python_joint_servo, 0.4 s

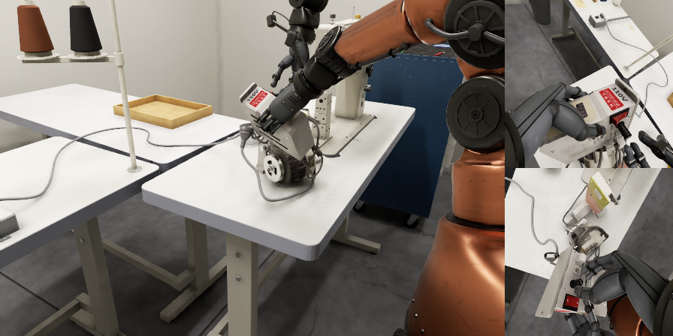R joints 79 9 13 92 5 65 89, 246 -579 266, 71 32 -63, -61 -16 -77, 22, tips 12 22 104, 20 56 106, 6 56 106, -8 34 55. L joints -65 76 16 58 118 -37 -12, 283 -515 234, -1 -90 -45, -71 -31 63, 48, tips 9 -10 104, 17 -71 105, 3 -72 105, -11 -73 102. Torso joints 85. Camera 524 257 471, -23 -88 -42, -97 25 1
right.servo_j([1.382, 0.156, 0.221, 1.598, 0.085, 1.141, 1.562])
right.gripper.move(0.022)
right.move_thumb(0.012, 0.022, 0.104)
right.move_index(0.020, 0.056, 0.106)
right.move_middle(0.006, 0.056, 0.106)
right.move_ring(-0.008, 0.034, 0.055)
left.servo_j([-1.131, 1.326, 0.281, 1.015, 2.067, -0.642, -0.214])
left.gripper.move(0.048)
left.move_thumb(0.009, -0.010, 0.104)
left.move_index(0.017, -0.071, 0.105)
left.move_middle(0.003, -0.072, 0.105)
left.move_ring(-0.011, -0.073, 0.102)
torso.move(0.085)

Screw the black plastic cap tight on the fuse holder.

right.servo_j([1.383, 0.153, 0.222, 1.602, 0.087, 1.139, 1.560])
right.gripper.move(0.021)
right.move_index(0.020, 0.055, 0.106)
right.move_middle(0.005, 0.057, 0.106)
left.servo_j([-1.126, 1.316, 0.283, 1.028, 2.068, -0.634, -0.208])
left.gripper.move(0.034)
left.move_thumb(0.018, -0.053, 0.088)
left.move_index(0.016, -0.042, 0.098)
left.move_middle(0.004, -0.053, 0.100)
left.move_ring(-0.011, -0.064, 0.102)
